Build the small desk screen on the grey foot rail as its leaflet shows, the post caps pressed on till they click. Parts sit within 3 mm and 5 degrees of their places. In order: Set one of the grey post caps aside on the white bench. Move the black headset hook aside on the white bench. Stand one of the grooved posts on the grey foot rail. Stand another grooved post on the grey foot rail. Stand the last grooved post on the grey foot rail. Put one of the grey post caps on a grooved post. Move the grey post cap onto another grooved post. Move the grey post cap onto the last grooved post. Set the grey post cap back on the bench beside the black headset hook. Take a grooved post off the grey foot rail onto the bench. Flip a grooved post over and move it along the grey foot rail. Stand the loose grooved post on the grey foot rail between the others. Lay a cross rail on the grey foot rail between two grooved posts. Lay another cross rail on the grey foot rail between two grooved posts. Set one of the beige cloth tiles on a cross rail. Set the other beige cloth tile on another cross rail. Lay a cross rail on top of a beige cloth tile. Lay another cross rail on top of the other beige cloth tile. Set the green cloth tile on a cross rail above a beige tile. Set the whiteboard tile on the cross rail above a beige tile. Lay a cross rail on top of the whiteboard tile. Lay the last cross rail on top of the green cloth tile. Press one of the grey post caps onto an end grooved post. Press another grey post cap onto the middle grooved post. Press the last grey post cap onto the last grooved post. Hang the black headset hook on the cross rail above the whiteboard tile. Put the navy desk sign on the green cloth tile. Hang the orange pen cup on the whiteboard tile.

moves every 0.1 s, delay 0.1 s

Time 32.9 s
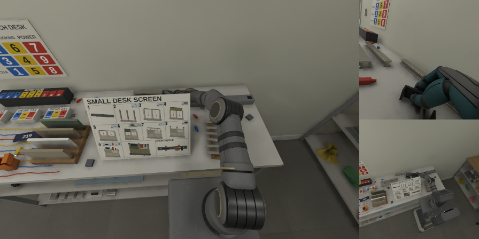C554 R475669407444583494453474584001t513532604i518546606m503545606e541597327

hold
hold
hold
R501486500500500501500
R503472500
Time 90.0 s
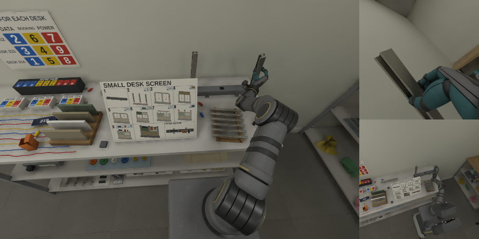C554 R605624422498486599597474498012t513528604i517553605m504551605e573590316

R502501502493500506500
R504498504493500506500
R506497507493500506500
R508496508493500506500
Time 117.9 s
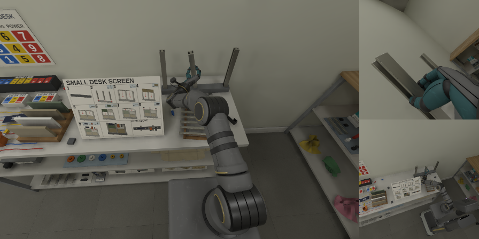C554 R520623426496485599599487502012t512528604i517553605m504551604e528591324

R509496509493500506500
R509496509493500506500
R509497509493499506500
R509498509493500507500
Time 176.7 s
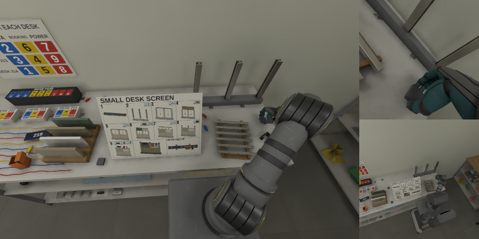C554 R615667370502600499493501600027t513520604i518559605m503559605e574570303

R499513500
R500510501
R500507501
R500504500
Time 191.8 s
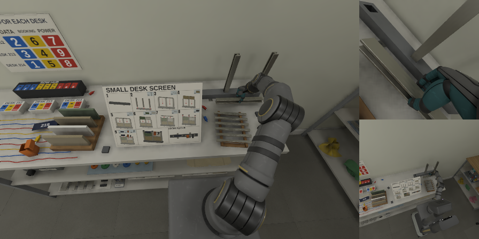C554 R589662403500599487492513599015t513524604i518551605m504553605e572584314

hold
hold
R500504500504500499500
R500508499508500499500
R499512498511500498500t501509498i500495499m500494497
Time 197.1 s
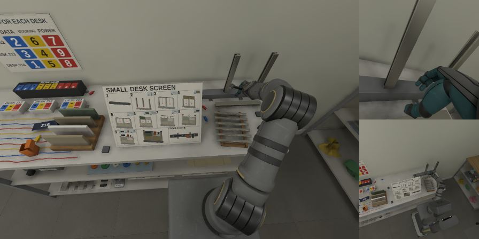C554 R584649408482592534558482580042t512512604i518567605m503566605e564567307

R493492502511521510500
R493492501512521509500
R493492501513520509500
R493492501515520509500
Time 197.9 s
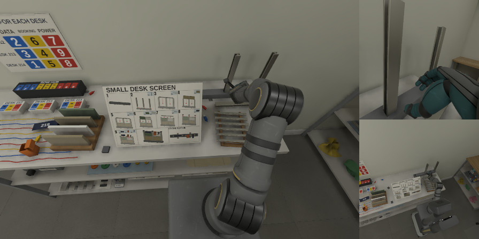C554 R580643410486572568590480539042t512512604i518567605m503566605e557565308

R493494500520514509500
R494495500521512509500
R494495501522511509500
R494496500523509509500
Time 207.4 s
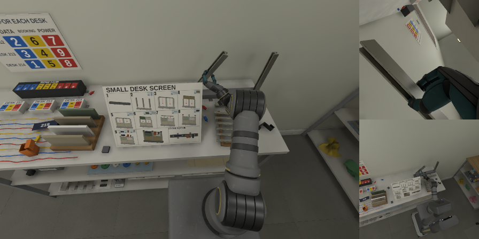C554 R537624412494471596406468485015t512524604i517551605m504552605e550585323

R496503499
hold
hold
R500500500
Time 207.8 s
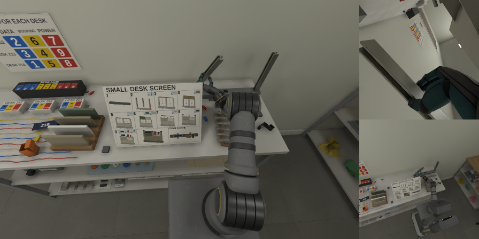C554 R536626412495468594406471485015t512524604i517551605m504552605e549586323

R501501500
R500507501499500499500t500509498i500497499
R500514501498500498500
R499517501
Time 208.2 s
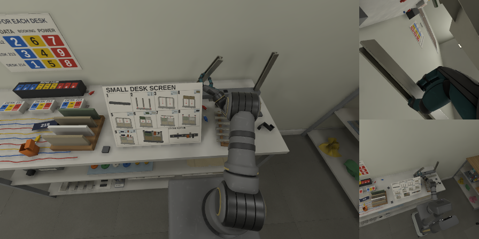C554 R536628412495468595405471485015t513524604i517551605m504553605e549587324

R500515500498501497500
R500510500497501496500
R500505500495500494500
R499501501493500492500
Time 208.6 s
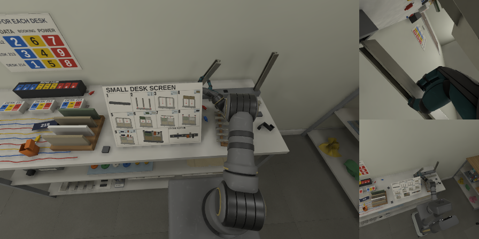C554 R535632412494472596404475486015t513524604i518551605m504553605e549588324

R497499503492500491500
R495498505492500491500
R493497506492500491500
R492496507492500492500
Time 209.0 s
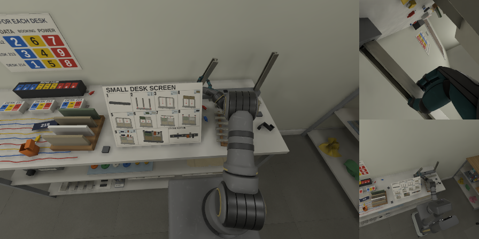C554 R534632413491480598402483488015t513524604i518552605m504553605e547584323

R492496507492500492500
R491496508493500492500
R491497508493500491500
R491497508493500491500
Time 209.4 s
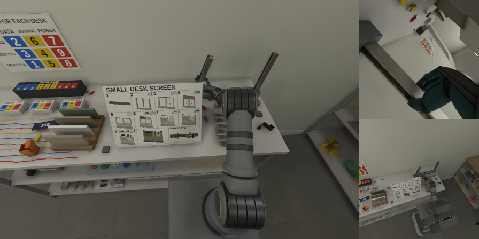C554 R531632416490489599401490489015t513524604i518552605m504553605e544580321

R491498508492500491500
R492498508492500492500
R491498508493500492500
R492499508493500493500
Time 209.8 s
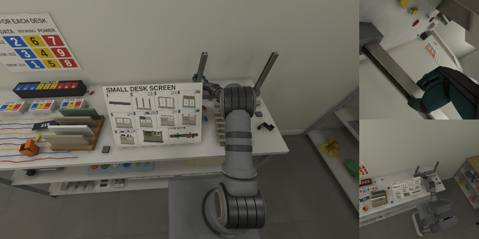C554 R529632418489497599401498489015t513525604i518552605m504553605e542578320

R492499507495500494500
R494501505498500498500
R497503502501500501500
R499504501502500503500
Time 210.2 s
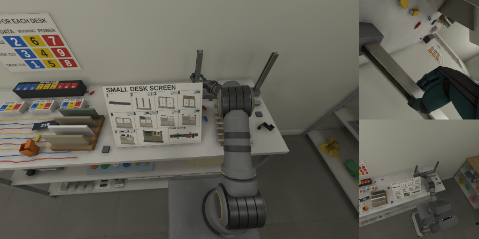C554 R526632420489502599401502489015t513525604i518552605m504553605e540577320

hold
hold
hold
hold
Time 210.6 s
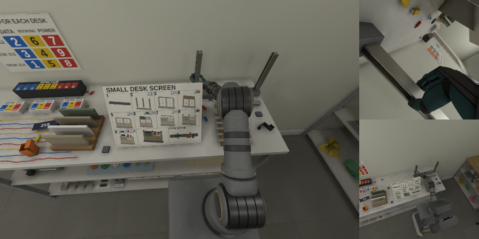C554 R526633420489500599401500489015t513525604i518552605m504553605e541578320

R501504499
R501508499
R501511500
R500511500
R500510500
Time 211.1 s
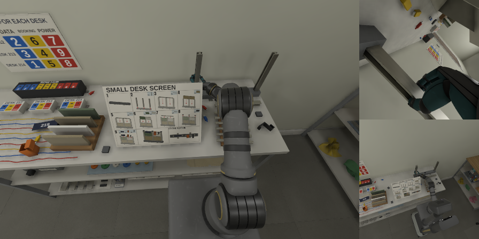C554 R526635420489500599401500489015t513525604i518552605m504553605e541580321

R500509500
R501506500
hold
hold
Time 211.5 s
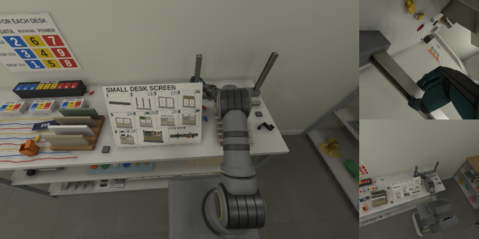C554 R526638420489500599401500489015t513525604i518552605m504553605e541581322

hold
R500501500t500504499i500498499m500497498
Rt501500500i500499500m501500500
Rt500499500i500501500m500501500
Rt500498500i500502500m500502500
Rt500498500i500502500m500503500
Rt501497500i500503500m500504500
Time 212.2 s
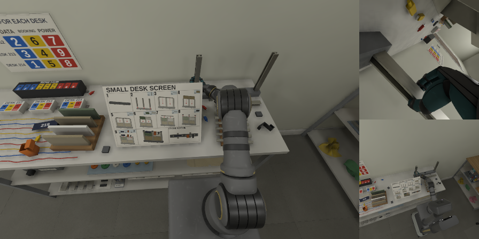C554 R526638420489500599401500489019t512523604i518554605m504555605e541582322

Rt501490500i500510500m500509500
Rt501490500i500510500m500509500
Rt500493500i500508500
Ri500504500
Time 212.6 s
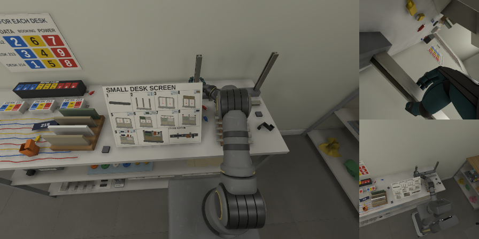C554 R526638420489500599401500489038t513514604i518564605m504564605e541582322

hold
Rm499501500
R501500493
R502500481
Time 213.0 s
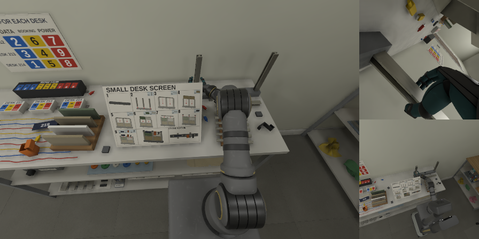C554 R526638420489500599401500489040t513513604i518565605m503565605e541581322

R503499470
R504499464
R504499468
R503500479
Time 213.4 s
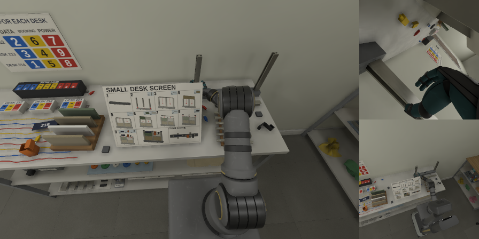C554 R527638411489500599401500489040t513513604i518565605m503566605e541576319

hold
hold
R501500499
hold
hold
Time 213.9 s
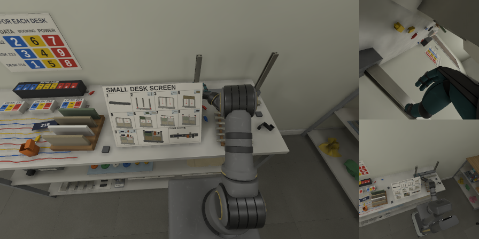C554 R527638408489500599401500489040t513513604i518565605m503566605e541575318

R508496496498504502500t500498500i500502500m500502500
R515493492496509505500
R525490488493514508500i500502500
R531490487491518509500
R534493488489521508500
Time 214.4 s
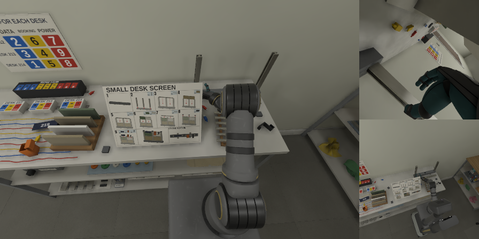C554 R532637406498504600400495499043t513511604i518567605m503567605e542570315

R535496490488523506500
R534501492488524504500
R533504494488524503500
R532508496489524502500
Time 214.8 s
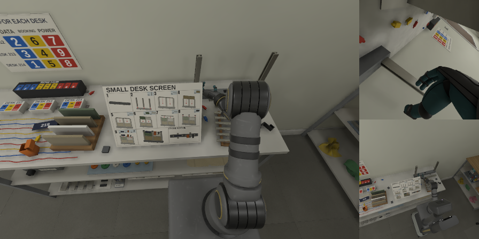C554 R542636403518515597403490520044t513511604i518567605m503567605e542565310

R532510498489524502500
R531512500489524503500
R530513501489524504500
R529514502490524506500
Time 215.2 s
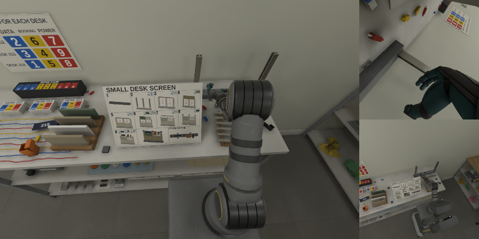C554 R554639402544528585413492548044t513511604i518567605m503568605e541562307

R528515502490524508500
R527515503491524510500
R526514504491523512500
R526514504491521514500
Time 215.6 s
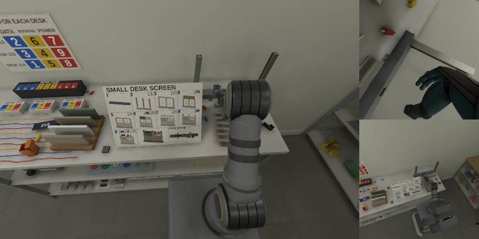C554 R563644402561541568428491569044t513511604i518567605m503568605e540563308

R525512504491520515500
R525512503491519517500
R523511503491518518500
R522509503492516519500
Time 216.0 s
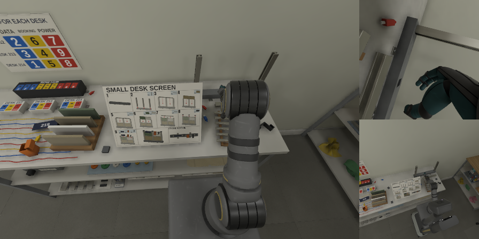C554 R571649403565557550446488584044t513511604i518567605m503568605e541564310

R521508503492515520500
R520507503492513521500
R520507503491513522500
R519506502491512523500
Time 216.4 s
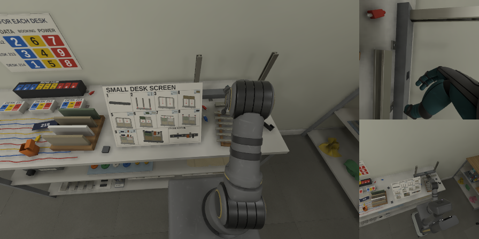C554 R577652403558574534463487592044t513511604i518567605m503568605e546565310

R519505502491511523500
R518504502491510523500
R518503502491509523500
R517503501491508524500
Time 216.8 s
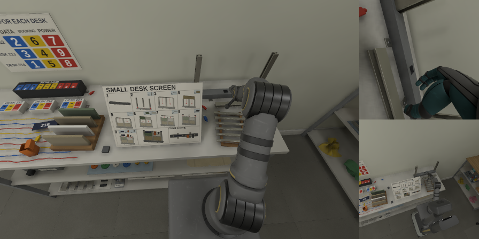C554 R582655403542589520477489597044t513511604i518567605m503568605e557567310

R517502501491507524500
R517501501491507524500
R516501501491506524500
R514501501492505522500
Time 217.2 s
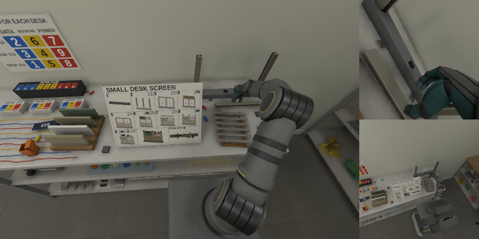C554 R587656403519598508488495599044t513511604i518567605m503568605e570572308

R511501500494504518500
R507500500496503512500
R504500500
hold
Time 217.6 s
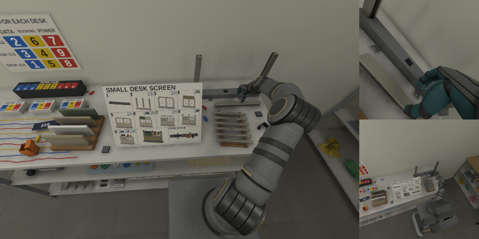C554 R589657403501600500492500600044t513511604i518567605m503568605e575577309

hold
hold
hold
R499511499
R499521499500501500500
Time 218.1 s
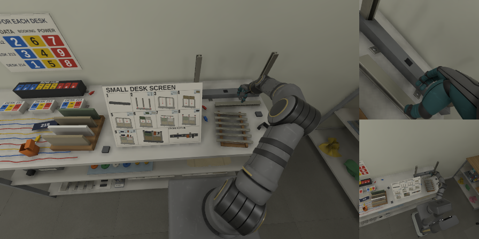C554 R590657403500600500493500600044t513511604i518567605m503568605e575578309

R499529499
R499529500
R499526500
R499521500
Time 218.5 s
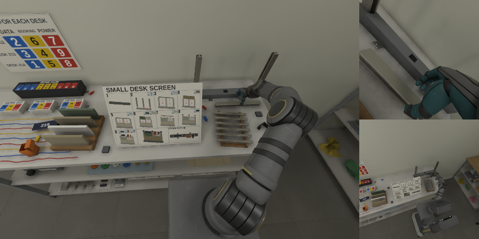C554 R589665403500600500494500600044t513511604i518567605m503568605e576582310

R500513500
R500507500
hold
Rt500503500i500497500m500498500
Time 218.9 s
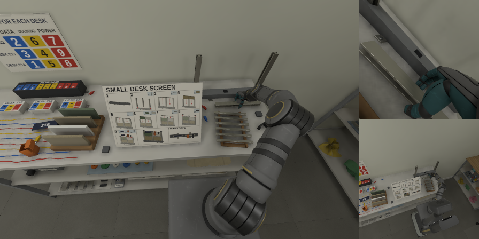C554 R589669403500600500494500600044t513511604i518567605m503568605e577584311

Rt500505500i500495500m500495500
hold
Rt500505500i500495500m500495500
Ri500495500m500496500
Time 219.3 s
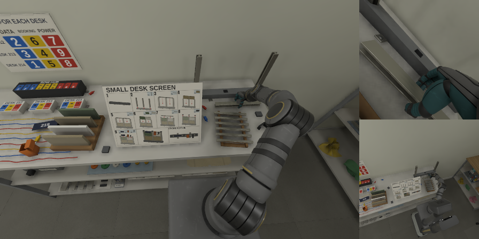C554 R589669403500600500494500600035t513515604i518563605m503563605e577584311

Rt500503500m500496500
Rt500503500i500496500m500496500
Rt500503500i500496500m500496500
Rt500503500i500496500m500496500
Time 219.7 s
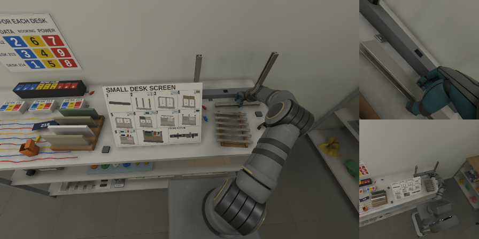C554 R589669403500600500494500600027t513518604i518558605m503558605e577584311

Rt500503500i500495500m500496500
Rt500503500i500495500m500496500
Rt500504500i500501500m500496500
Ri500502500m500496500
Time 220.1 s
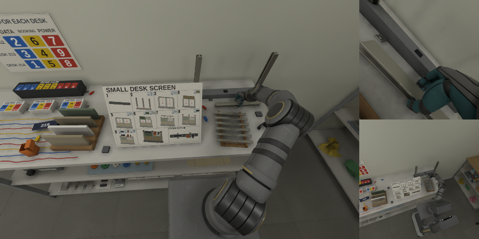C554 R589669403500600500494500600019t513521604i518553605m503554605e577584311

Rt499500500i500498500m501500500
Rt500504499i500495499m500499499
Rt501508498i500492498m500498499
Rt501510498i500493498m500497499
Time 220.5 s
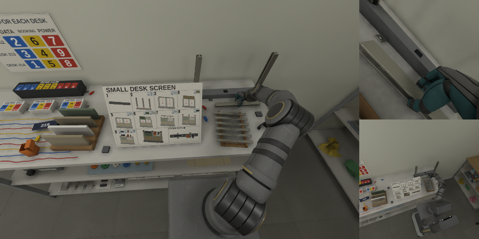C554 R589669403500600500494500600018t513522604i518552605m503553605e577584311

hold
Rt501509498i499493499m500496499
Ri499493498
hold
hold
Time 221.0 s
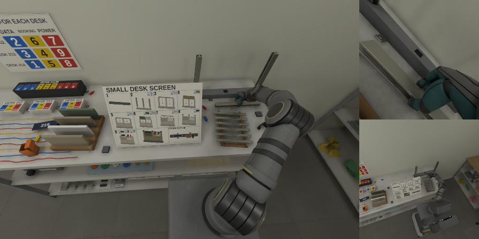C554 R589669403500600500494500600015t513524604i517551605m503553605e577584311

R500486500
R499473501501501500500
R494462505503504500500
R488460509506507502500
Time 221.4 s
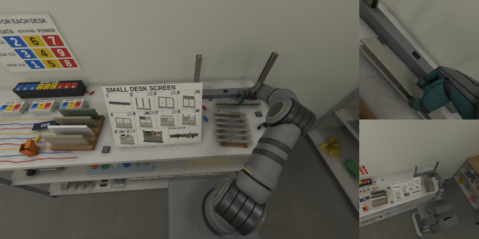C554 R589664403500600501495499600014t513524604i517551605m503551605e576580310

R481462515509512503500
R477465520512516505500
R476469522514518506500
R477471523516519507500
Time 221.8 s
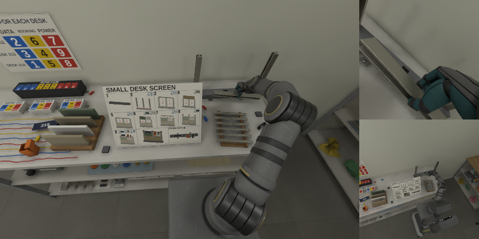C554 R583653409497599512510488599014t513524604i517551605m503551605e569573309

R480472522517519507500
R483473521518518508500
R486473520518518509500
R488475518518517509500
